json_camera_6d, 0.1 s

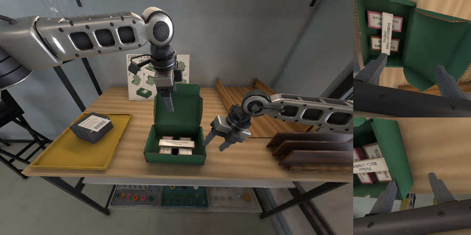R 142 107 449, -34 71 62, 94 30 18, 60. L -17 -69 419, 12 60 79, 8 -80 60, 90. Base. Head 0 40. Camera 448, 0 -76 -64
{"right": {"position": [0.142, 0.107, 0.449], "rotation": [0.062, -0.642, 0.764, 0.938, 0.300, 0.175], "gripper": 0.060}, "left": {"position": [-0.017, -0.069, 0.419], "rotation": [-0.989, 0.008, 0.145, 0.081, -0.798, 0.597], "gripper": 0.090}, "base": [0.000, 0.000, 0.000], "head": [-0.001, 0.700]}

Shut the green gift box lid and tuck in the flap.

{"right": {"position": [0.143, 0.115, 0.456], "rotation": [0.063, -0.644, 0.763, 0.937, 0.301, 0.177], "gripper": 0.060}, "left": {"position": [-0.017, -0.114, 0.433], "rotation": [-0.966, 0.081, 0.244, 0.063, -0.844, 0.533], "gripper": 0.090}, "base": [0.000, 0.000, 0.000], "head": [0.001, 0.699]}
